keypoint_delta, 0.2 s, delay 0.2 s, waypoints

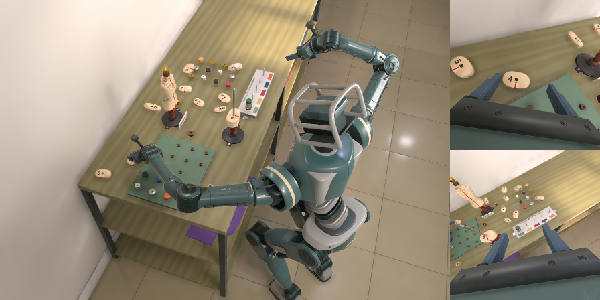R 294 1186 1480, -56 68 46, 64 0 77, 71. L -381 1499 1188, -41 69 60, 83 0 56, 95. Base. Camera 1585, 0 78 62, 100 0 0

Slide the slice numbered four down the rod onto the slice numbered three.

R501500500503499502496499495 L476528507494500500498500496 B500500500
